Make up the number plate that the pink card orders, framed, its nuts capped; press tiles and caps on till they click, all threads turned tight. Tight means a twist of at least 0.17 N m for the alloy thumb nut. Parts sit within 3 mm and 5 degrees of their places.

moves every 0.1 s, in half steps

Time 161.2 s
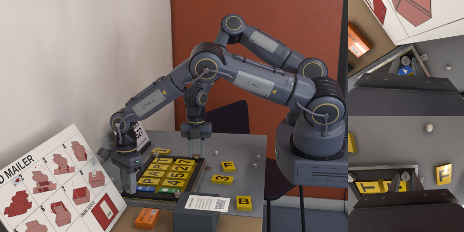C516 R515644608500600500600500491033e554529646 L457644543500600500429500570032e520541525

R502500499500386500500 L503498501500384500500e500500522
R503498501500384500500 L502498499500384500500
R503498501500386500500 L502498499500386500500
R502500499500384500500 L502498499500386500500
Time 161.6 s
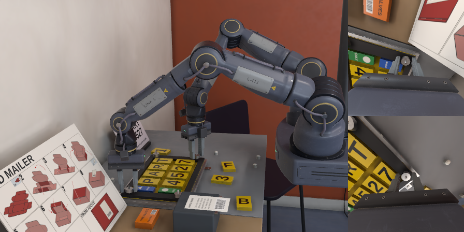C516 R515644608500600500572500570033e554534653 L457644543500600500400500491032e520540530

R502500499500386500500e498532529 L503498501500388500500
R500498500500408500500 L503500501498408501500
R501498502500434500468 L503500501498432501468
R502498499500460500500 L502498499500460500500
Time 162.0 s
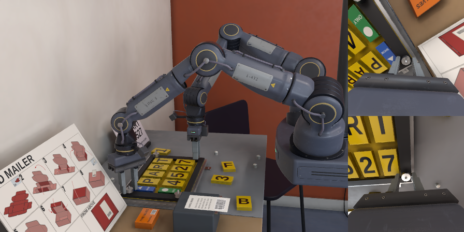C516 R514644609500600500518500598033e554538657 L457645543500600500424500435032e521540535

R504500499500478500500 L503498497500478500500
R504500499500494500500 L502498499500494500500
R502500499498508501500 L502500499500508500500
R502500499498526501500 L502500499500526500500
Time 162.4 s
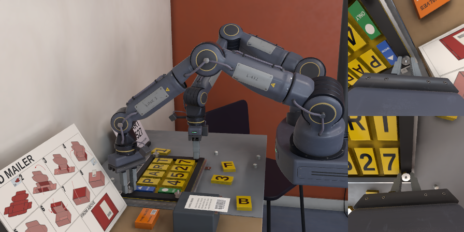C516 R515644609500600500517500598022e554539658 L457645543500600500424500435022e521540536

R502500499500544500500 L502500499500544500500
R502502499500574500500 L502500499501574502500
R502502499500600500500 L502500499501600502500
R502502499500612500500 L502500499500610500500
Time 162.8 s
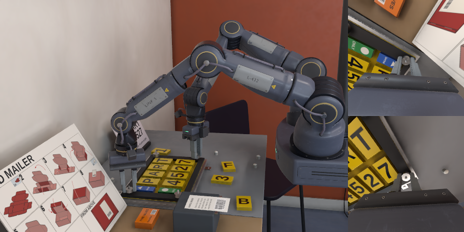C516 R515644609500600500570500571022e554535654 L457645543500600500401500489022e521540532

R502502499500614500500e498484477 L502500499500612500500
R502502499500614500500 L502500499500614500500
R502502499500616500500 L502500499500616500500
R504502499500616500500 L502500499500614500500
